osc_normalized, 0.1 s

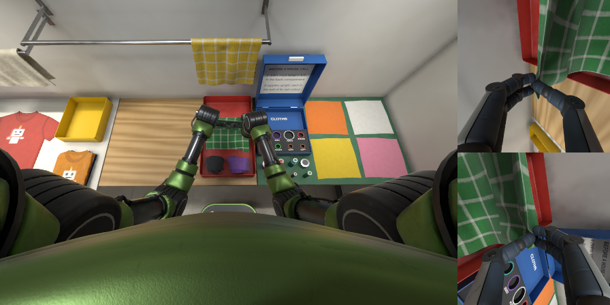R 587 -80 191, 75 9 -66, 67 -11 74, 0, tips 0 -6 142, 12 7 144, -12 7 144. L 589 107 217, 74 9 -66, -67 11 -74, 0, tips 0 6 142, 12 -5 145, -12 -5 144. Base. Head 0 69. Camera 89 0 1015, 36 0 -93, 0 -100 0

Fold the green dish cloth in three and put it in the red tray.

[0.045, 0.003, 0.001, 0.000, -0.009, 0.000, 1.00, 0.000, 0.000, 0.000, 0.000, 0.000, 0.000, 0.000, 0.000, 0.000, 0.043, 0.002, -0.002, 0.000, 0.000, 0.000, 0.99, 0.000, 0.000, 0.000, 0.000, 0.000, 0.000, 0.000, 0.000, 0.000, 0.000, 0.000, 0.000, 0.000, 0.000]
